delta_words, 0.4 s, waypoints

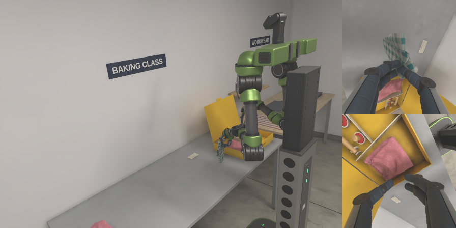R 547 774 1829, -20 98 -1, 19 3 -98, 22, tips 0 -20 145, 12 20 146, -12 19 147. L 317 822 1577, -26 87 42, -68 -47 56, 0, tips 0 5 145, 12 -6 148, -12 -6 147. Base. Camera 1040, -3 32 95, 99 10 0

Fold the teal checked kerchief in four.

R away 1 open 1t500500500i500500500m500500500 L down 1 away 1 tipaway 0t500477486i500521489m500519490 B502407500
